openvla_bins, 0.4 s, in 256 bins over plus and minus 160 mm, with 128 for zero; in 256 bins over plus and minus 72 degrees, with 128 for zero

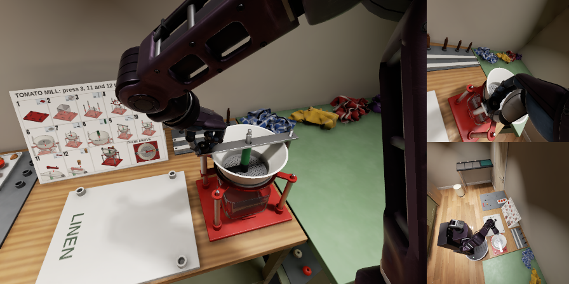R -21 8 414, 0 75 66, 75 -44 50, 20, tips 9 22 104, 20 54 105, 5 53 105, -8 33 51, -17 32 46. Base. Head -14 41. Camera 530, 0 -75 -66

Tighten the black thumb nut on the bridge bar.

128 128 128 128 128 128 82 122 107 133 129 139 130 128 139 131 128 128 129 128 128 129 128 128 128 128 128
